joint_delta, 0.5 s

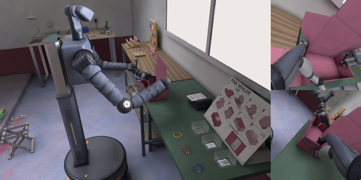R joints 36 27 -32 82 81 -79 -67, 536 -114 827, 7 17 -98, 0 98 17, 6, tips 17 45 123, 23 66 124, 6 66 124, -10 43 55, -22 42 51. L joints 14 38 -34 102 61 -30 58, 529 90 843, 6 -91 -41, -98 -14 16, 96, tips 15 36 106, 20 -129 107, 4 -131 108, -12 -131 104, -31 -125 83. Torso joints 682. Base. Camera 132 -1385 1601, 16 87 -47, 98 -21 -6

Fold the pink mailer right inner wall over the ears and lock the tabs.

R513488484475492481521505t500497500i500503500m500503500r500500500l500500500 L528510485474565490464500t483496501i505505504m500500500r500501500l500500500 T498 B500500500
